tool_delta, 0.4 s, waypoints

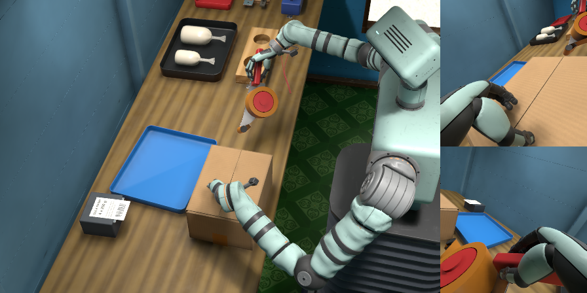R 56 1389 1605, -21 88 -42, -97 -24 -2, 16, tips 12 24 104, 17 52 105, 3 53 105. L -58 1426 1117, 21 93 30, 74 5 -67, 49, tips 13 -9 105, 18 -70 106, 4 -70 105. Base. Camera 1585, -4 73 68, 100 5 0

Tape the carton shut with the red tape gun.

R507490465509483453485t507529488i500485494m500490496 L500501504500501500501t500500500i500500500m499498501 B500500500
